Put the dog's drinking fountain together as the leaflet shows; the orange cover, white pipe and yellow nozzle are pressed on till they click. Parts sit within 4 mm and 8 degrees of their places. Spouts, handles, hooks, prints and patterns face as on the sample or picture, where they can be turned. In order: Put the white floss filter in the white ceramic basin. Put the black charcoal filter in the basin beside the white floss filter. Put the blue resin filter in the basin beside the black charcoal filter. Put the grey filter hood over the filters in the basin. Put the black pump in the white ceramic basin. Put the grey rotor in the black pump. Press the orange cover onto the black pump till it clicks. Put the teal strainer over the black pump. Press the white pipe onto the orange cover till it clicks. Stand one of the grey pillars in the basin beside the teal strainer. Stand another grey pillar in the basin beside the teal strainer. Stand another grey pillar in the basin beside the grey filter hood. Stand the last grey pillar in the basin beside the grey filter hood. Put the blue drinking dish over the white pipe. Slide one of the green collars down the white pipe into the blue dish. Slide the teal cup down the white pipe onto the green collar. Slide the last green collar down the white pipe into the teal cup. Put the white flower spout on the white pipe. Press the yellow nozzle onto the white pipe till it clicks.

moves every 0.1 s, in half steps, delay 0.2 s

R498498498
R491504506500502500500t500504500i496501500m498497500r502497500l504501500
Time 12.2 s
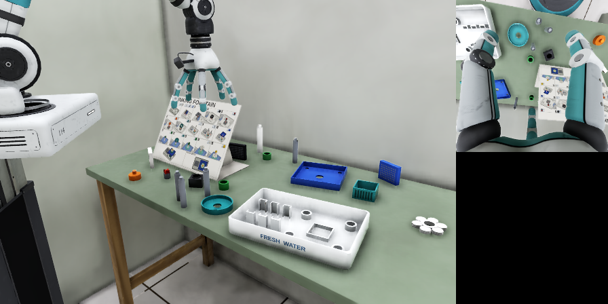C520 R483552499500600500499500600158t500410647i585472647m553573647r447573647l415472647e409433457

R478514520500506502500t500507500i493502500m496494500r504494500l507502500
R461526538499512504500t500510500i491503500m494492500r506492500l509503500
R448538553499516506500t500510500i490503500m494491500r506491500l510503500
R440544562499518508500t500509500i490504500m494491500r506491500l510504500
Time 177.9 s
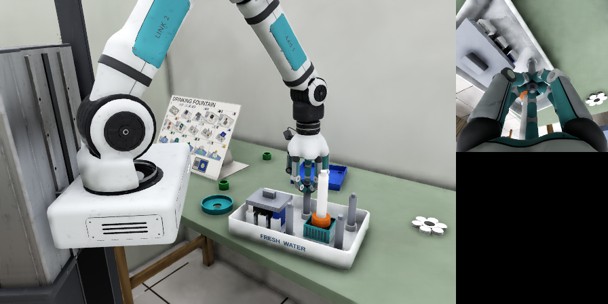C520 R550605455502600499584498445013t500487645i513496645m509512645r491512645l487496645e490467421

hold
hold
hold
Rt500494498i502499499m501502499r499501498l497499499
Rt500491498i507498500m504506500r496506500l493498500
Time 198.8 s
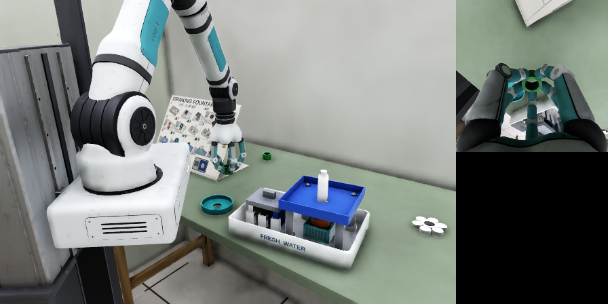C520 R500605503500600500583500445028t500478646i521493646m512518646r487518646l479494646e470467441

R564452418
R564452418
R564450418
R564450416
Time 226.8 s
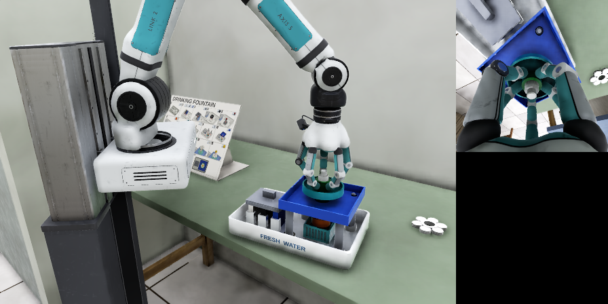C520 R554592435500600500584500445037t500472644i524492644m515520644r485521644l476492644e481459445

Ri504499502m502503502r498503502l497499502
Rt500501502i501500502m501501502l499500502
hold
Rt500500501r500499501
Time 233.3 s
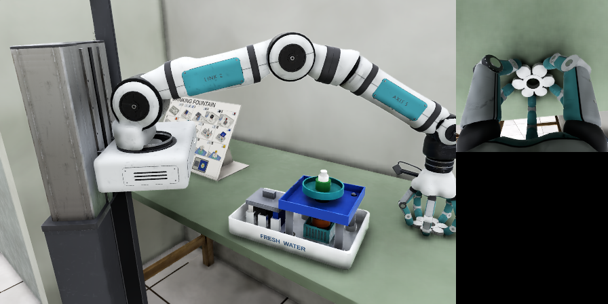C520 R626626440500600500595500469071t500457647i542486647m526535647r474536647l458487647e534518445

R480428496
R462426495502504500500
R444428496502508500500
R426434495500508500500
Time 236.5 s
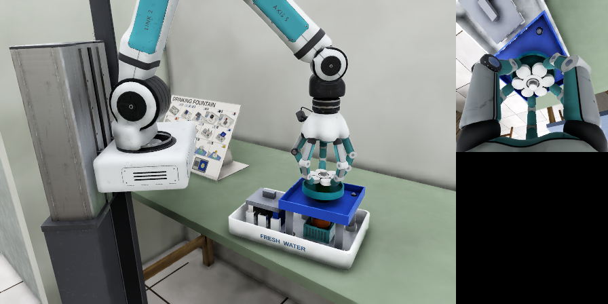C520 R554587435500600500584500445071t500457647i542486647m526535647r474536647l458486646e477457446

hold
Rt500501500i499500500m500499500r501499500l502500500
Rt500501500i499500500m500500501r500500501l501500500
Rt500499500i501500500m500501500r500501500l499500500
Rm501501500r499501500
Rt500498500i502499500l499499500
Rm501501500r499501500l498499500
Rt500495500i505498500m503504500r497504500l495498500
Rt500492500i507498500m505507500r495507500l492498500
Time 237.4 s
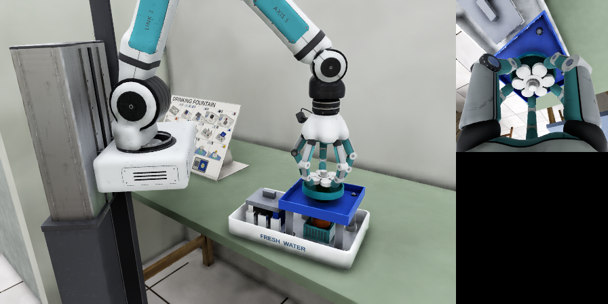C520 R554587435500600500584500445075t500455647i544486647m527537647r473537647l456485646e477458446

Rt500489500i510497500m506509500r494509500l490497500
Rt500488500i511497500m507509500r493510500l488497500
Rt500488500i511496500m507509500r493510500l488496500
Rt500491500i509497500m506508500l491497500
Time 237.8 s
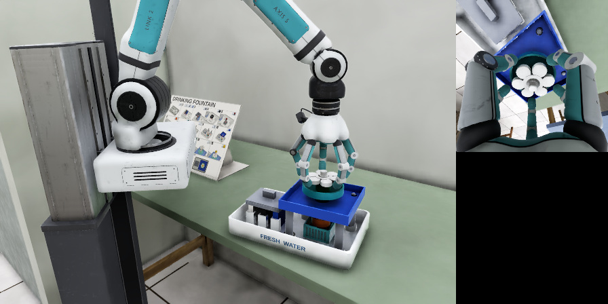C520 R554587435500600500584500445092t500446647i551483647m531543647r468544647l448483647e477458446

Rl495498500
hold
hold
hold
R498476500t500504500i497501500m499498500r502498500l503501500
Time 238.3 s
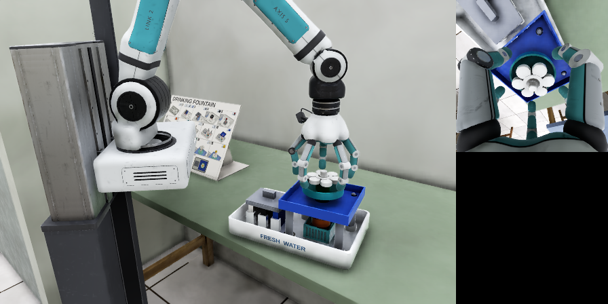C520 R554587435500600500584500445113t500436647i561480647m538552647r462552647l438480647e477458446

R499452504t500507500i494502500m496495500r504495500l507502500
R499434526t500511500i491503500m494493500r506492500l510503500
R500436555t500510500i489503500m494491500r507491500l511504500
R503466582t500509500i489504500m494491500r507491500l511504500
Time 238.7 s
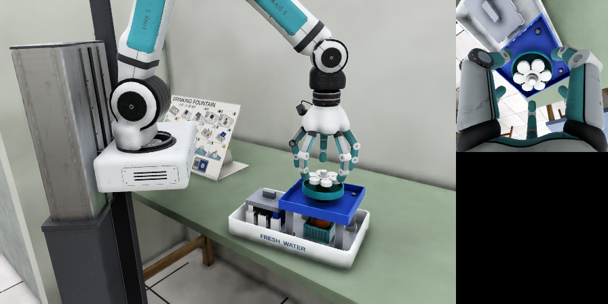C520 R554581436500600500584499445106t500440647i558481647m536550647r464549647l442481647e474457446

R504500600t500509500i489504500m493491500r507491500l511504500
R505518607t500510500i489504500m493490500r507490500l511504500
R505522607t500511500i489504500m493490500r507490500l512504500
R505522607t500512500i488504500m493490500r507490500l512504500
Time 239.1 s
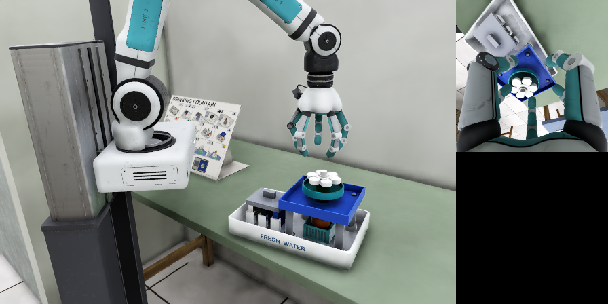C520 R555576458500600499584499445078t500454647i544486647m528538647r473538647l456486647e471456452

R505522607t500512500i488504500m493490500r507490500l511503500
R505522607t500505498i494502498m496494498r504494498l506502498
R503522606t500514495i481506492m488484492r512484492l518506493
R503520606t500502500i498501500m498498500r501498500l502501500
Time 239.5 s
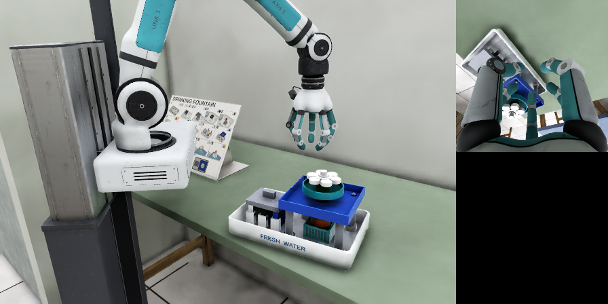C520 R556580478500600499584499445053t500466647i533490647m521528647r480528647l468490647e476457457

R501520606t500506498i491503497m494493497r505493497l508502497
R495522605t500512495i483505492m490486492r510486492l516505492
R489522606t500497501i504498502m503503502r497504502l496498502
R481522604t500494503i509497504
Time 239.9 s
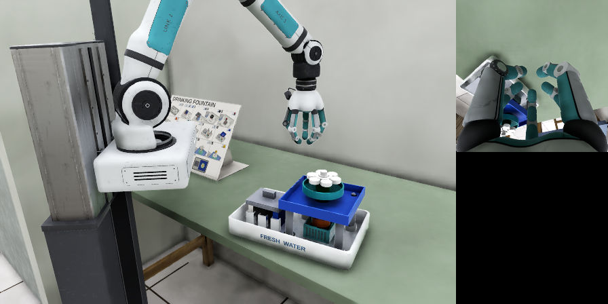C520 R557585502500600499584499445035t500473645i523493644m515520644r486520644l476492644e483461466

R475522603
R469522600
R466522599
R458522598m500501500
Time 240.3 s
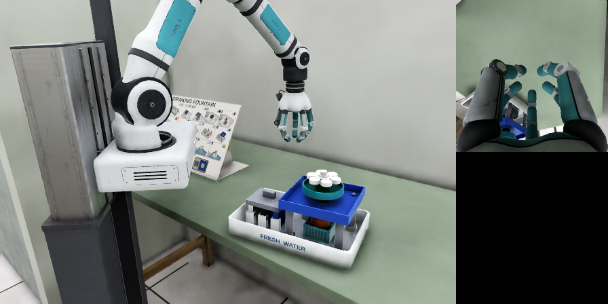C520 R553591525500600499584499445043t500470646i528491646m517523646r483524646l473491646e487466476

R454522595
R450522595
R447522592
R443522589
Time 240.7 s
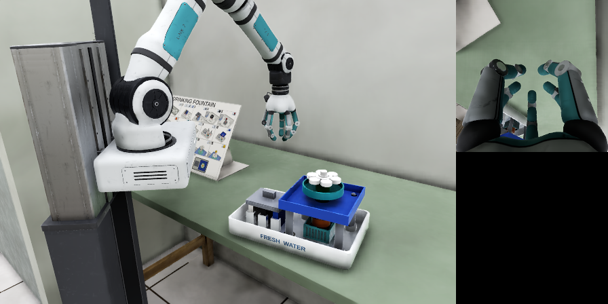C520 R543597549500600499584499445045t500469646i529491646m518525647r482525646l471490646e487472490

R439522588
R437522586
R434522585
R432520583
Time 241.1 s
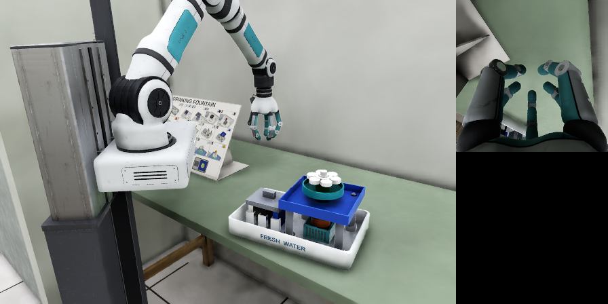C520 R532601566500600499584499445045t500469646i529491646m518525647r482525646l471490646e485477499

R430520581
R429522578
R427522578
R425520576
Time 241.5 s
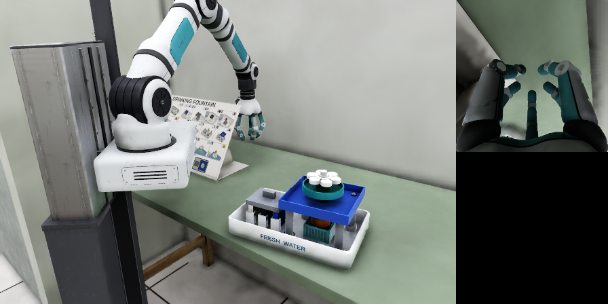C520 R516607587501600499584499445045t500469646i529491646m518525647r482525646l471490646e479486512

R423520575
R421520575
R420520573
R420520571
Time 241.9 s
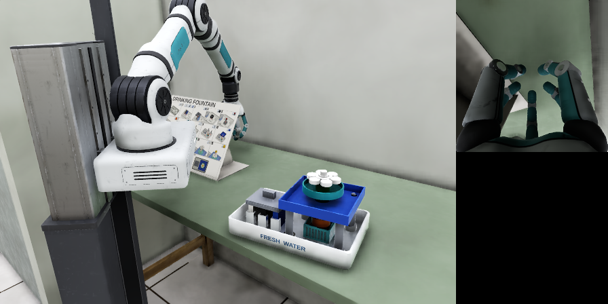C520 R500612604501600499584499445045t500469646i529491646m518525647r482525646l471490646e472495522

R420520569
R423520565
R430518560
R447512543
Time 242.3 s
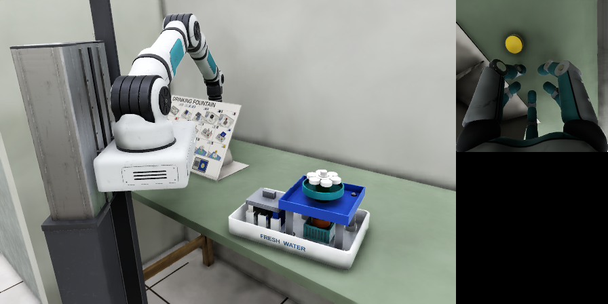C520 R483617619501600499584499445045t500469646i529491646m518525647r482525646l471490646e464507530

R467508526
R484502511
hold
hold
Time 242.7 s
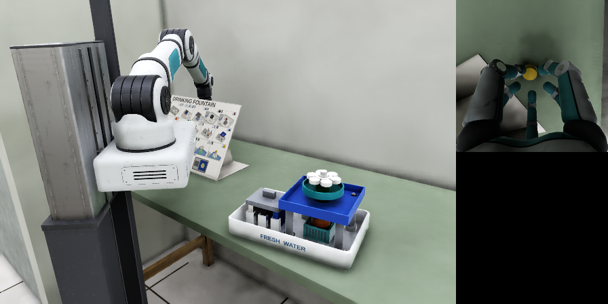C520 R475619626501600499584499445045t500469646i529491646m518525647r482525646l471490646e461514533

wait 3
R502498498
R503496496
hold
hold
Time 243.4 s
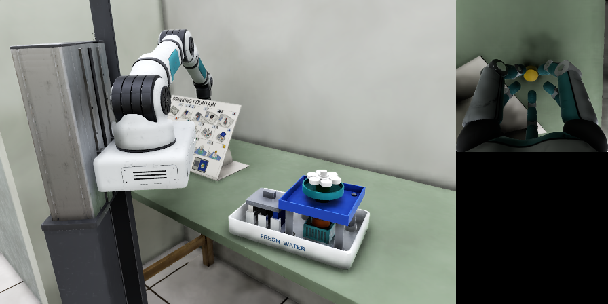C520 R475619626500600500584499445045t500469646i529491646m518525647r482525646l471490646e461515534

hold
R498514498
R496528497502500502500
R494530497
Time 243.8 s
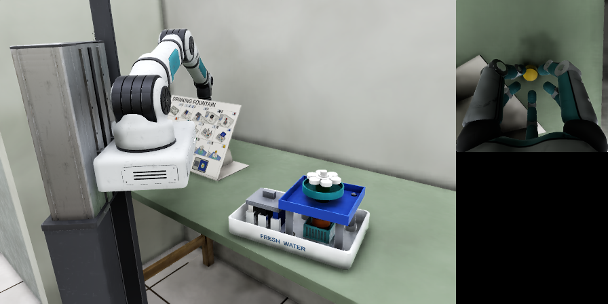C520 R475619626500600500584499445045t500469646i529491646m518525647r482525646l471490646e461514533

R496522497
R496512497
hold
R500498498
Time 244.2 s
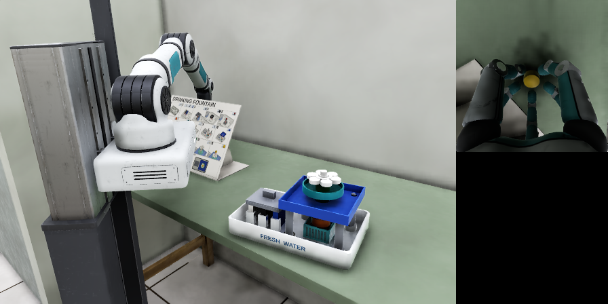C520 R474625626499600500584501445045t500469646i529491646m518525647r482525646l471490646e461517534

hold
Rt500502500i499500500m499499500r501499500l501501500
Rt500505500i496501500m497496500r503496500l504502500
Rt500508500i492502500m495493500r505493500l507503500
Rt500510500i490503500m494491500r506491500l510503500
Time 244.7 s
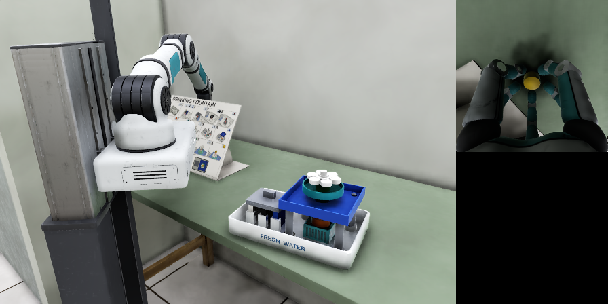C520 R474625626499600500584501445044t500470646i529491646m517524647r482524646l472491646e461518535

Rt500511500i489504500m493491500r507491500l511503500
Rt500506497i491503496m494492496r506492496l509503496
Rt500515490i479507486m486481485r514481485l521507486
Rt500525482i468510474m479471472r521471472l533511473
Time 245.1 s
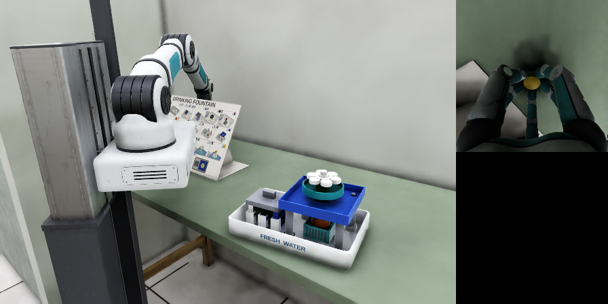C520 R474625626499600500584501445029t500479648i521493648m513518648r487518648l479493648e461518535

R500494498t500526482i467511473m478471472r521471472l534511473
R501472496t500525483i468511475l533511474
R501448494m479473474
R511422484
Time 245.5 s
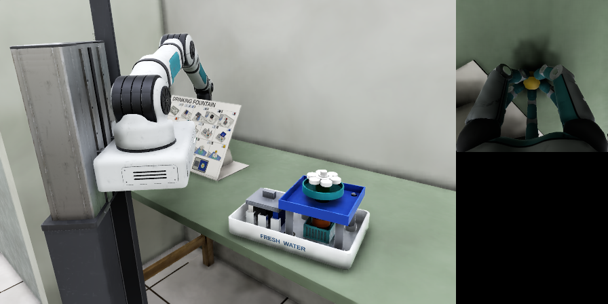C520 R474625626499600500584501445025t500480645i519493645m512516646r488517646l480493646e461518534

R524408468
R544416447
R560440430
R570462419
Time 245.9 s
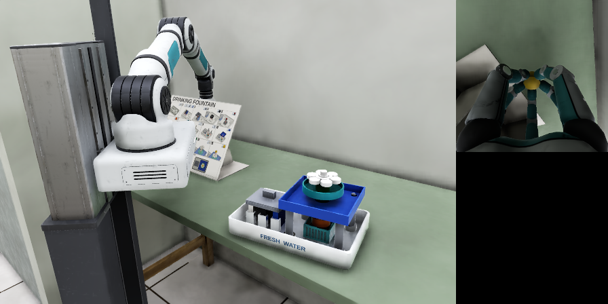C520 R479606620500600501584501445025t500480645i519494645m512516646r488517646l480494645e463501528

R574472416
R575478414
R575478414t500524484m478473473
R575478414
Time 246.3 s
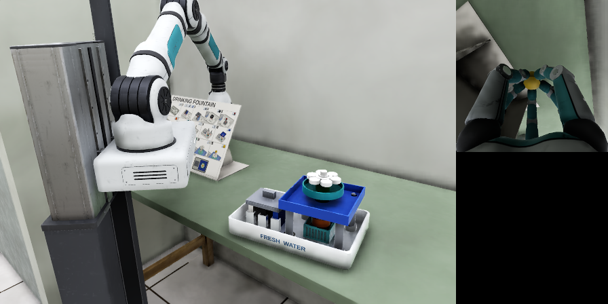C520 R495600602499600501584501445025t500480645i519494645m512516646r488517646l480494645e469487517

R573478414
R573478414498500498500
R571478413
R569478411
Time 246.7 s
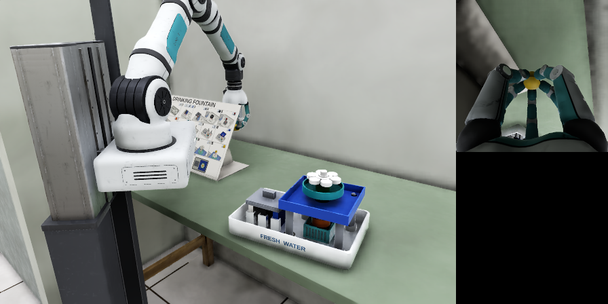C520 R511596584500600501584501445025t500480645i519494645m512516646r488517646l480494645e475477506

R566478408
R562478406
R558478403
R554476402
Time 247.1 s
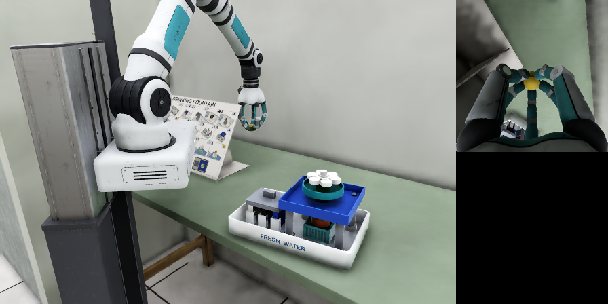C520 R524592567500600501584500445025t500480645i519494645m512516646r488517646l480494645e478472497

R551476401
R547476399
R543478396
R540476393i469510476m477474473
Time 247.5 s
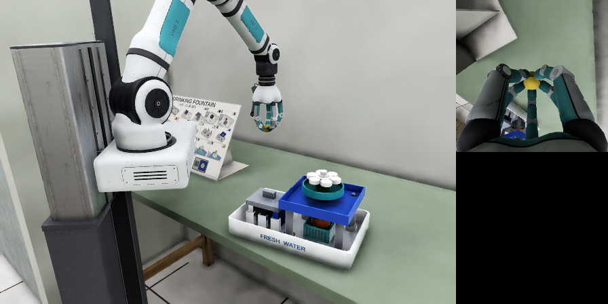C520 R536587546500600501584500445025t500480645i519494645m512516646r488517646l480494645e480466486

R536476393
R530476392
R526478391
R522478390
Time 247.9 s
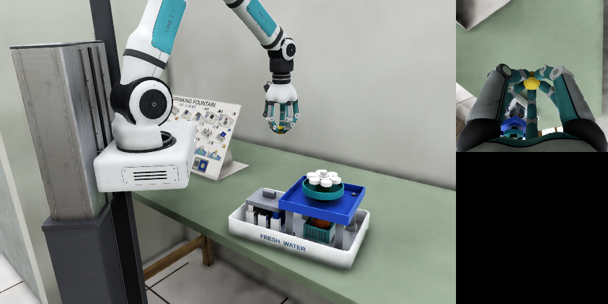C520 R544583524500600501584500445025t500480645i519494645m512516646r488517646l480493645e478461474

R519478387
R515478387
R510478388
R508478388
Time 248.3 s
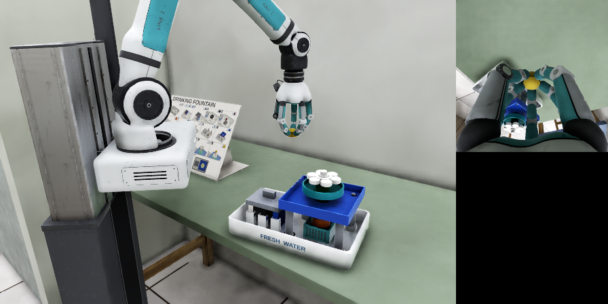C520 R549578500500600501584500445025t500480645i519494645m512516646r487517646l480493645e475458464

R507478385
R507478385496500499500
R506478387i469509477m478473474r522472473l532512474
R506478387
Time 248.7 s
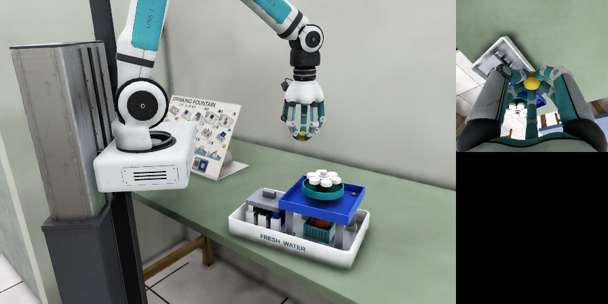C520 R551574476500600501584500445025t500480645i519494645m512516646r487517646l480493645e469455456

R507478385
R506480387
R508488392
R506516412
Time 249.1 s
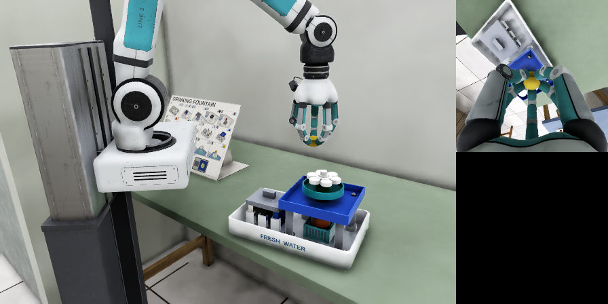C520 R553570452500600500584500445025t500480645i519494645m512516646r488517646l480494645e466454451

R503544438
R502550468
R500540488
R498522498
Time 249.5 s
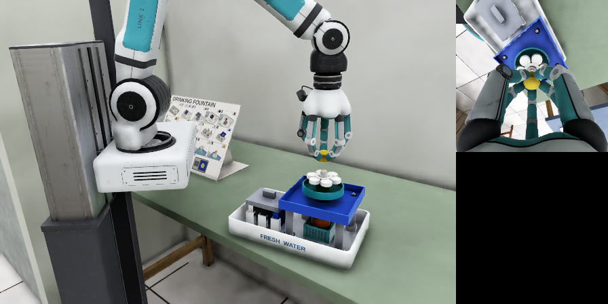C520 R554576435500600500584500445025t500480645i519494645m512516646r488517646l480494645e471456447

hold
Rm477474474l533511475
hold
hold
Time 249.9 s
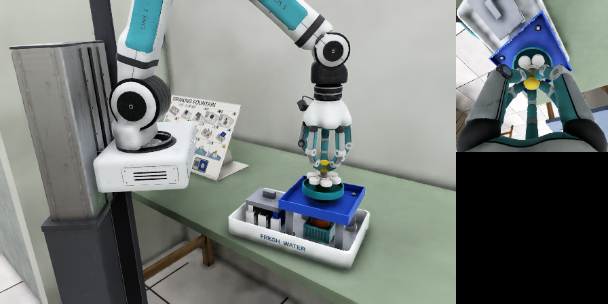C520 R554579435500600499584499445025t500480645i519494645m512516646r488517646l480494645e473456446

hold
R496498499
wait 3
R500500500500500498500
R502504502498500498500i469509477r521471472
R500510502
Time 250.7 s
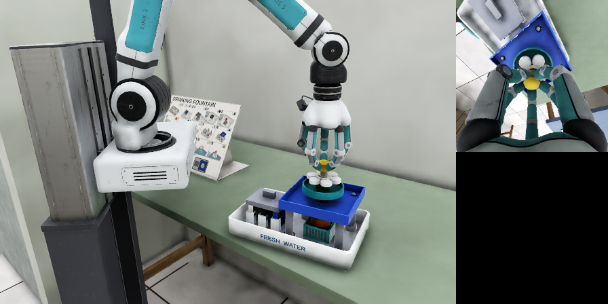C520 R554579435500600499584499445025t500480645i519494645m512516646r488517646l480494645e472456447

R498516500
R498518500
R496520499
R498524500
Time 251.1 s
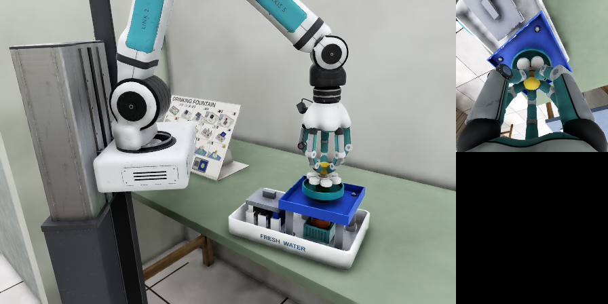C520 R555581435501600498584498445025t500480645i519494645m512516646r488517646l480494645e474456447

R498528498
R498528500i468511475m479472474r521472474
R496532499
R496532499
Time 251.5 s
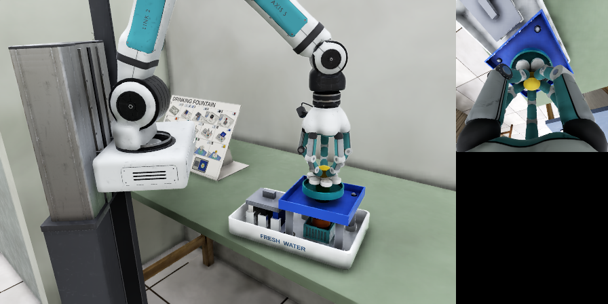C520 R555583435502600498584498445025t500480645i519494645m512516645r487517645l480494645e475457446

hold
hold
R498520500
R498512500
R498506498
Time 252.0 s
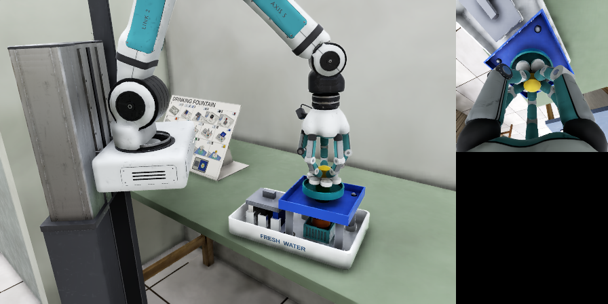C520 R554584435502600498584497445025t500481644i519495644m513517645r488517645l481494644e476457446

R498502498
R498500500
hold
hold
